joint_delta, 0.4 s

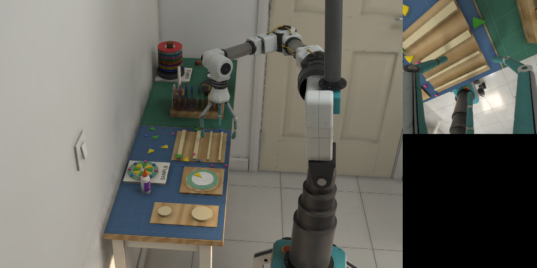R joints 73 71 -74 118 -95 86 8, 422 -262 803, -1 8 -100, -80 -60 -4, 127, tips 0 -70 200, 60 35 200, -60 35 200. Torso joints 269. Base. Camera 109 1666 2099, 16 -81 -56, -98 -20 0

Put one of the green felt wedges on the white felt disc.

R519469507412495531319463t500521500i482490500m517490500 B500500500
